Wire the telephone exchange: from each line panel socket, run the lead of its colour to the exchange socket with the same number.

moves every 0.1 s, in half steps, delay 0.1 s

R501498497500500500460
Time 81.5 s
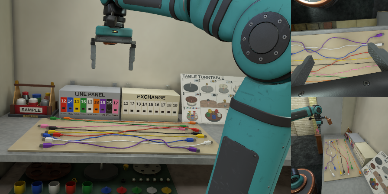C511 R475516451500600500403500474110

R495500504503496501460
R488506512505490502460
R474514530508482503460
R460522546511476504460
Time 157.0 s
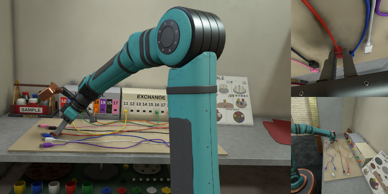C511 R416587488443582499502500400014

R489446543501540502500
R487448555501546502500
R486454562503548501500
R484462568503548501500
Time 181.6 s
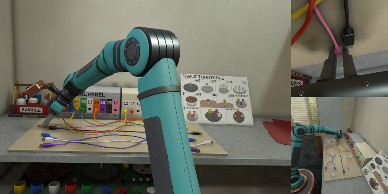C511 R394588511443582494510500400014

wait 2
R504496498500502500500
R506484499500508500500
R515470499500514500500
R534454501500526500500
R555446504500538500500
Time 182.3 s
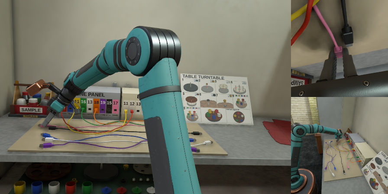C511 R394587512443582495507500400014

R579446511500546500500
R595450517502548499500
R603458526502548499500
R606464531502548499500
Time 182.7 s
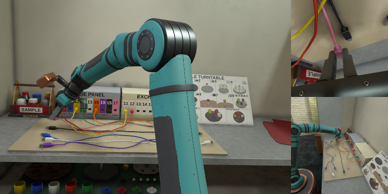C511 R403579513443582508486499401014

R607470537500550500500
R605476543500550500500
R605480547500550500500
R602484551502550499500
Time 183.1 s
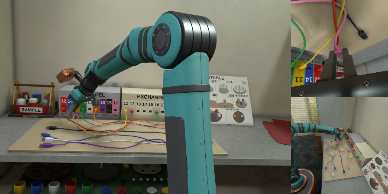C511 R423573519448582525455499411014

R600486556501550497500
R597490560501550497500
R596492565501550497500
R593496569502550499500
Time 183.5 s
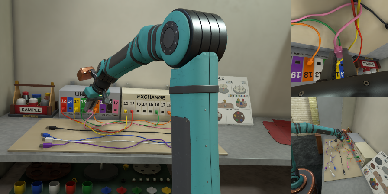C511 R440571528458582539431499428014

R590500572502548499500
R587504576502548499500
R580510579501550497500
R571516579501550497500
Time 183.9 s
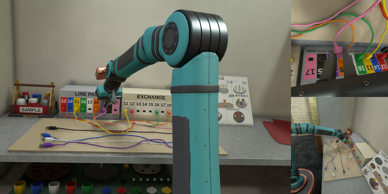C511 R456571540471582550413499450014

R555526573501550497500
R537532562502546499500
R519530544502538499500
R507524528502528499500
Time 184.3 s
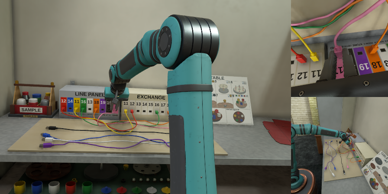C511 R466575552486582556403499477014

R502514513502518499500
hold
hold
R502498499
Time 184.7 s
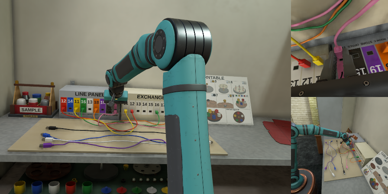C511 R467578556494582558400500490014

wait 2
R501498502
R501498506
R498498510
R499498512
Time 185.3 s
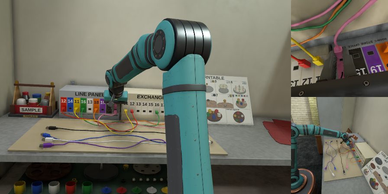C511 R467579556494581558400500491014

R499496512
R500496513
R500498513
R500500513
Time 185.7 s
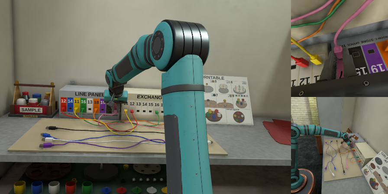C511 R467579559494582558400500490014

R499500516
R499500516
R499500516500500500500
R500500518
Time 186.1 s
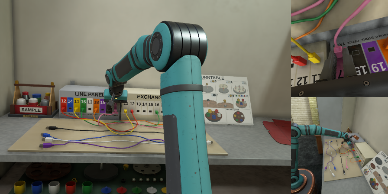C511 R467578561494582557400500490014

R500500518
hold
hold
R500500504
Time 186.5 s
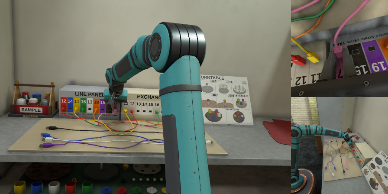C511 R467578562495583556400500491014

R500500496
R502500495
R502500495
hold
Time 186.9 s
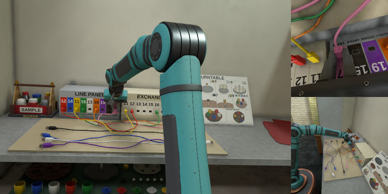C511 R467578562494582557400500490014

hold
R501496497500500500500
hold
hold
hold
R501496497
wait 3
R501496497500500500510
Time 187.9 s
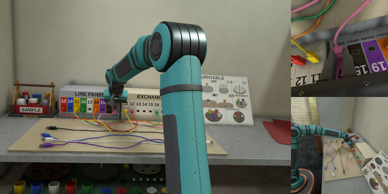C511 R467578562494581558400500490014

R501496497500500500508
hold
hold
R501496497500502500500
R505492491500508500500
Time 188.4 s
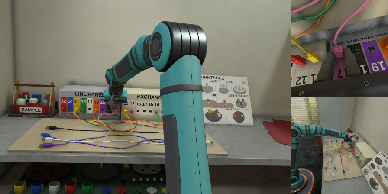C511 R466578561494581558400500490022

R508484480500516500500
R520470468500526500500
R535460457500536500500
R554458452498544501500
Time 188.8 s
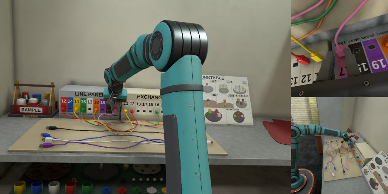C511 R468576559499582558400500498022

R568462452498548501500
R579470456499548498500
R585478459499548498500
R590482461499548498500
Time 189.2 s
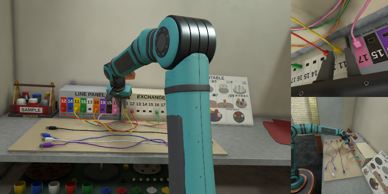C511 R478570551513582556403499524022

R592486465499548498500
R593490467499548498500
R594494468499548498500
R594498470499548498500
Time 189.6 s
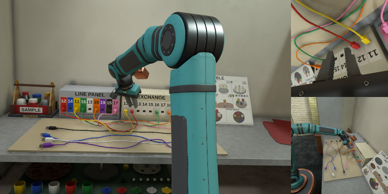C511 R492568545529582550414500550022

R595502472499550498500
R594504475500548500500
R594506475500548500500
R594508475500548500500
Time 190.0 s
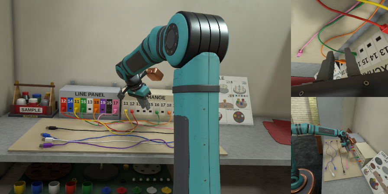C511 R508568540541582540431500573022

R594510475497548499500
R594514475497548499500
R593516476497548499500
R593520476499548498500
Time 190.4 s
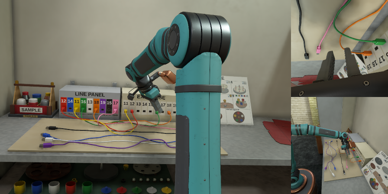C511 R524570536550582526454499589022

R591522476499548498500
R588528475499548498500
R582530476499546498500
R566530480499538498500
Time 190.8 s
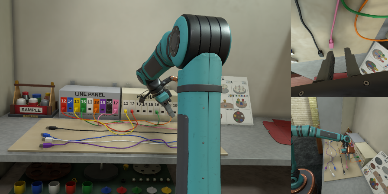C511 R539574532556582511481500598022

R546524485500528500500
R524514491500516500500
hold
hold
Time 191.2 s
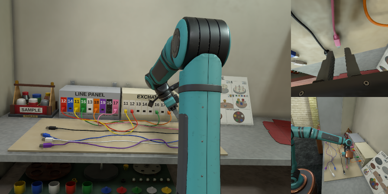C511 R548578529557582501499500600022

hold
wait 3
R496498497
hold
hold
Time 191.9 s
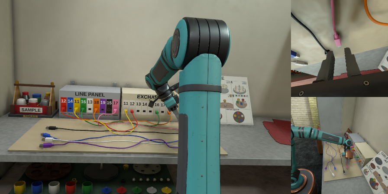C511 R549579529557582500501500600022

hold
R501498497
R507506492500502500500
R514516489500504500500
R522524485500506500500
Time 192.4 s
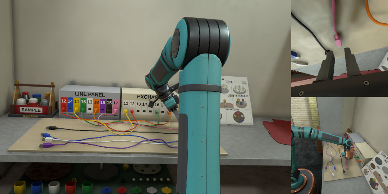C511 R549580528557582499501500600022

R522526485
R516526488
R508524494500502500500
R501518502
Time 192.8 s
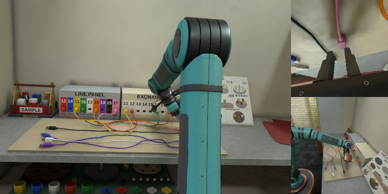C511 R552584526557582498503500600022

R499510507
R499510512
R498512514
R494518514
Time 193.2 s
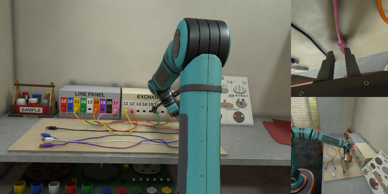C511 R552585527558582498504500600022

R487520511
R487520504
hold
hold
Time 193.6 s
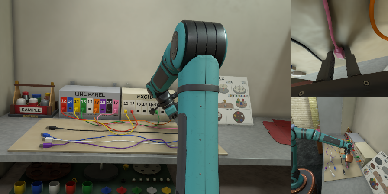C511 R551588530558582498504500600022

hold
hold
hold
R499478498
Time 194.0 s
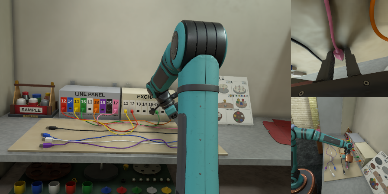C511 R551588530557582497504500600022

R496462497
R492448497
R486450498
R488464499
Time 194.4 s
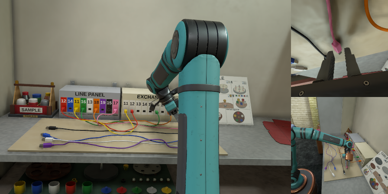C511 R550583529557582498504500600022

hold
hold
hold
R505506497502504499500
R513514498502508499500
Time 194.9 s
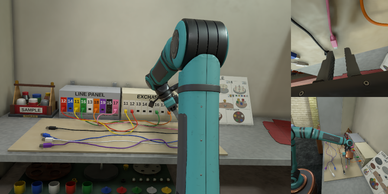C511 R549579530557582497504500600022

R519522498502510499500
R519524498500512500500
R514526498
R507524497
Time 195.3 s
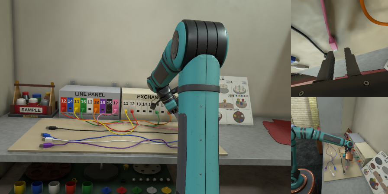C511 R551583529557582495509499600022

R501516493
R498508487
R498510486
R497512484
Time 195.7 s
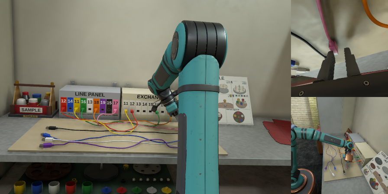C511 R552585529557582494511500599021

R490518485
R486520489
R486520494
hold
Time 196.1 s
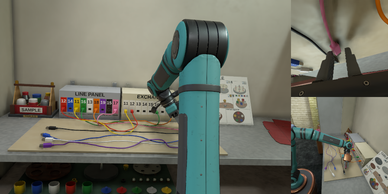C511 R551586526558582493511500599022

hold
hold
hold
hold
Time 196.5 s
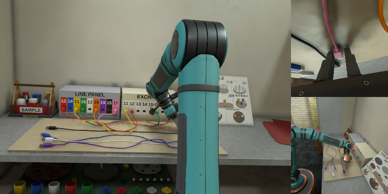C511 R550588526557582494511500599022

R499496498500500500478
hold
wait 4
R500490500500496500500
R498478501500490500500
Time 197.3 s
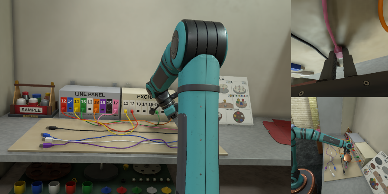C511 R550588526557582494511500599014

R495466504500480500500
R493458508502468499500
R488456512502460499500
R484458517502454499500
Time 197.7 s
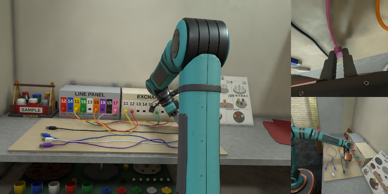C511 R550584527557582499501500600014

R482462522502452499500
R479466526500452500500
R480468527500454500500
R478472528500454500500
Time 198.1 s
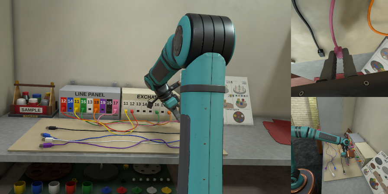C511 R547577531556582515474500597014

R477474531503454501500
R475476532503454501500
R476480534503454501500
R476484534502454499500
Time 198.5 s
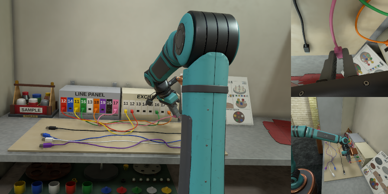C511 R543574536551582528452500588014

R477486535502452499500
R475488536502452499500
R475490536501454502500
R475492536501454502500
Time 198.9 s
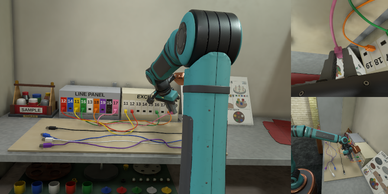C511 R539571543540581542427500569014

R476494538501454502500
R476496538502452499500
R479500539502454499500
R479504539502454499500
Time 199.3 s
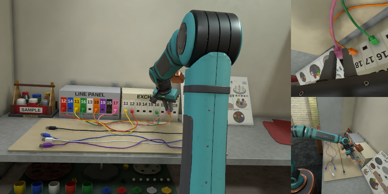C511 R535571549527582551411500546014

R481508538501454502500
R482514535501454502500
R485518534501454502500
R489524532501452502500
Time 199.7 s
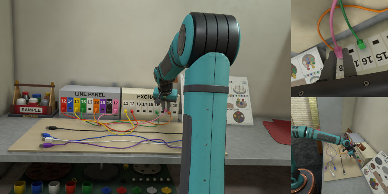C511 R532572556512582557402500521014

R491526528500456500500
R495526522502466499500
R496518515502478499500
hold
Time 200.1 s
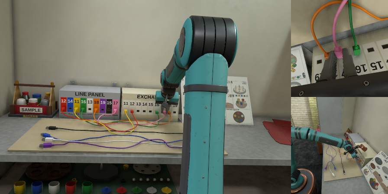C511 R530577562497581558400500495014

hold
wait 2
R500498500
R497500504
R496500506498498501500
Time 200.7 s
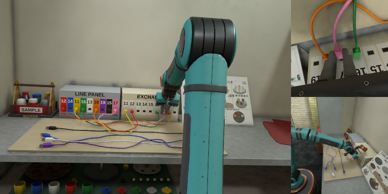C511 R530578563495581558400500491014

R495498509
R498496510
R499496512
R497496512
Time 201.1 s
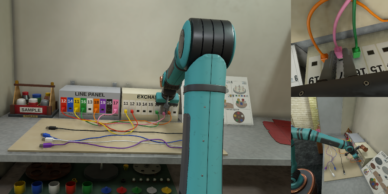C511 R530579564494582557401500490014

R498498514
R498498514
R498498514
R497498517
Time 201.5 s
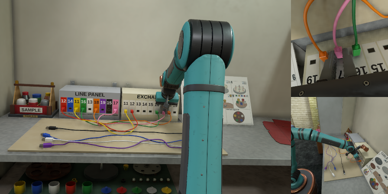C511 R529578566494582557401500490014

R496498520
R497498517
hold
hold
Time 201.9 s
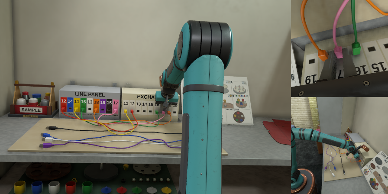C511 R529578567494583556400500490014

R498500505
R500500496
R499500494
hold
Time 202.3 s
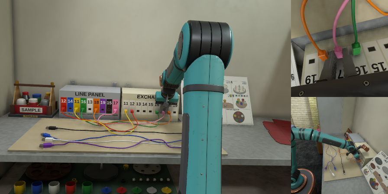C511 R529578567494582557400500490014

R499498494
R499498494500500500500
hold
hold
hold
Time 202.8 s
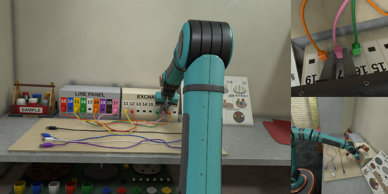C511 R529579567494581558400500490014

R499496498500500500500
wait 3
R500496496500500500510
R500496496500500500508
hold
